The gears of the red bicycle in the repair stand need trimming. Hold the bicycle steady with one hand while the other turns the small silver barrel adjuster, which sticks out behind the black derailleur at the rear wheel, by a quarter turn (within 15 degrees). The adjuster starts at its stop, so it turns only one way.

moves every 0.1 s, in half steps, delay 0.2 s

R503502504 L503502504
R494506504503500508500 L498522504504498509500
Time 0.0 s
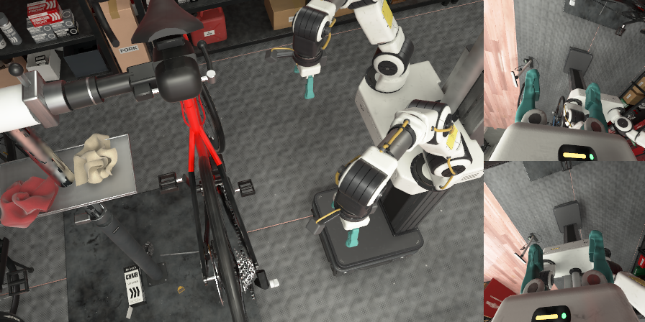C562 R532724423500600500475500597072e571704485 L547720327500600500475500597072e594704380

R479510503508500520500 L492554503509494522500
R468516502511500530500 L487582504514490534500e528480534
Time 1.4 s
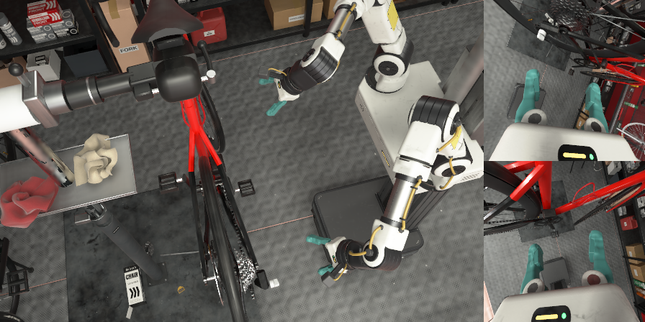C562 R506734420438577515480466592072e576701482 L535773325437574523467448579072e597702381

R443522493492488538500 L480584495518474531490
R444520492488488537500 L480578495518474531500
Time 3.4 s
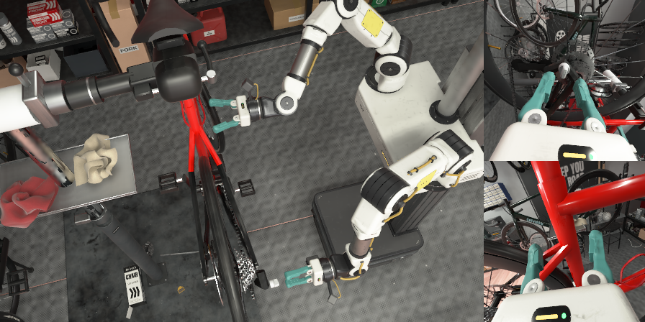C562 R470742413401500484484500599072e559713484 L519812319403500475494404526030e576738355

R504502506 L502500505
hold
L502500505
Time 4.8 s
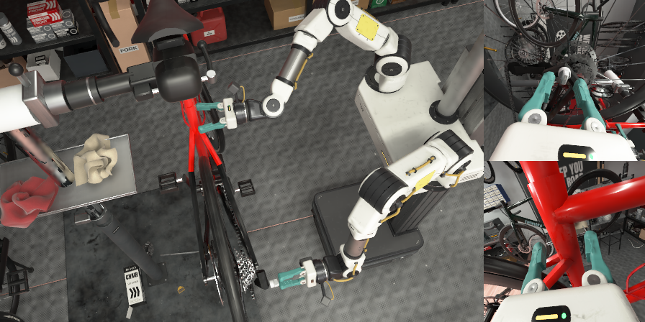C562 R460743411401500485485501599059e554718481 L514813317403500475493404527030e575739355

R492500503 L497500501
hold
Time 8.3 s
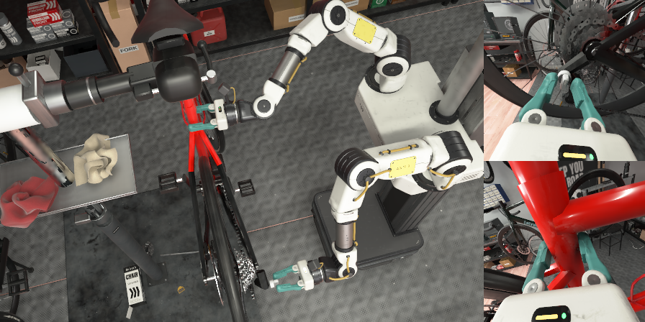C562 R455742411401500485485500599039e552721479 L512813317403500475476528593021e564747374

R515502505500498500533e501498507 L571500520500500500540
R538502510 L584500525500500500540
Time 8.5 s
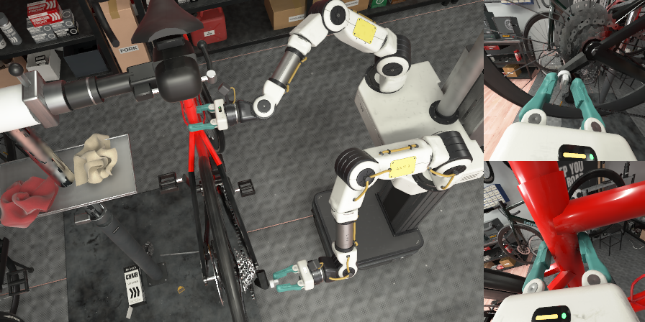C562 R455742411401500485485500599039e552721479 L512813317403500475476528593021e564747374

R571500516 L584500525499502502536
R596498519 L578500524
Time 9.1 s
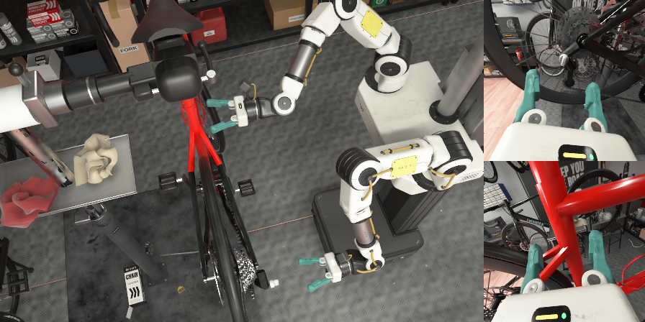C562 R471742413401500483483500599072e560712484 L533812323403500475477528593072e564746373

L503502504
hold
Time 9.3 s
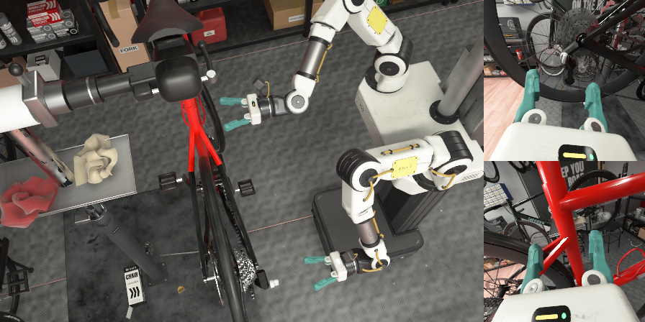C562 R479742414401500483483500599072e564709486 L536812323403500476477528593072e564746373

hold
hold
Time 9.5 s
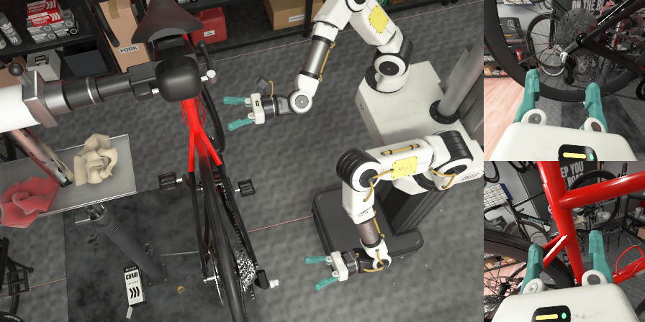C562 R480743415401500484484500599072e564708486 L536812323403500476477528593072e565746373

hold
hold
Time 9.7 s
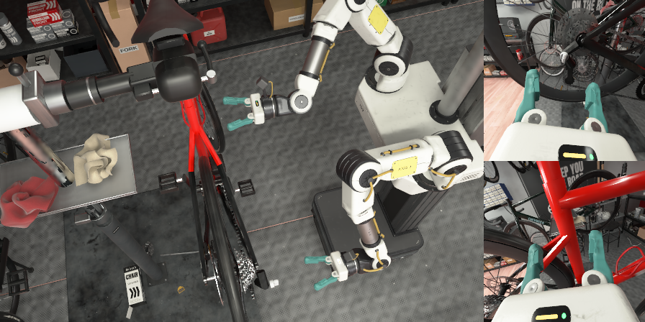C562 R480743415401500484484500599072e564709486 L536813323403500476477528593072e564746373

hold
hold
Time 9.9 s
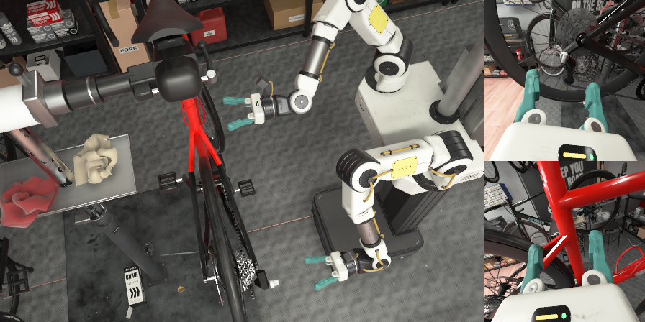C562 R480743415401500484484500599072e564709486 L536813323403500476477528593072e564746373

hold
hold
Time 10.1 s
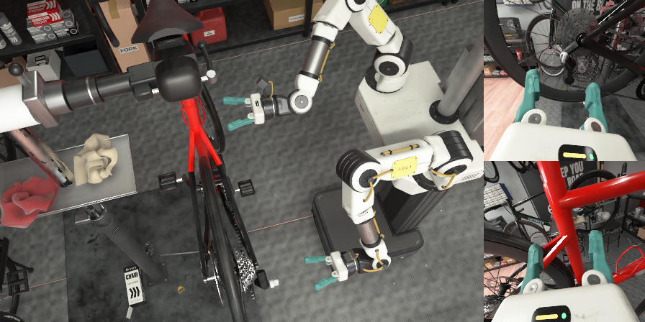C562 R480743415401500484484500599072e564709486 L536813323403500476477528593072e564746373

hold
hold
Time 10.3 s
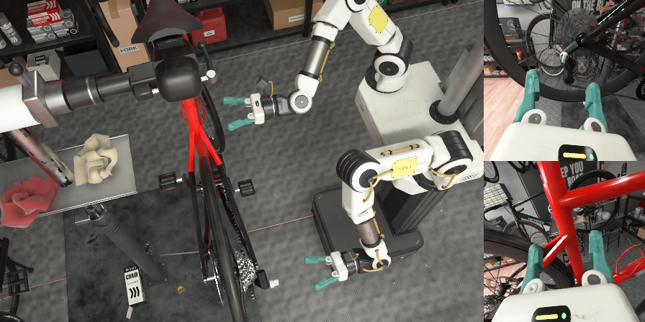C562 R480743415401500484484500599072e564709486 L536813323403500476477528593072e564746373

done
